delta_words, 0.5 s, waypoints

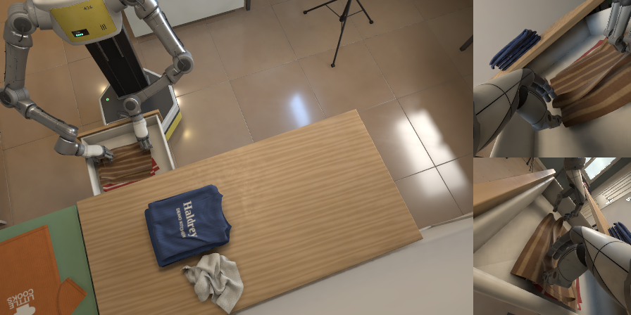R -702 1748 603, 7 98 -19, 97 -2 25, 39, tips 14 23 134, 25 79 135, 7 78 135, -12 79 132. L -491 1748 692, 7 98 -19, -32 20 92, 39, tips 14 -23 134, 25 -78 135, 7 -78 135, -12 -79 131. Base. Camera 2459, 0 94 33, 100 0 0

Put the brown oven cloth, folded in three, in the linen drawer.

R left 4 up 17 away 12 tipaway 3 tipleft 1 open 2t500499500i500501500m500501500r500501500 L left 5 up 16 away 12 tipaway 4 tipleft 1 open 3t500501500i500499500m500499500r500499500 B500500500
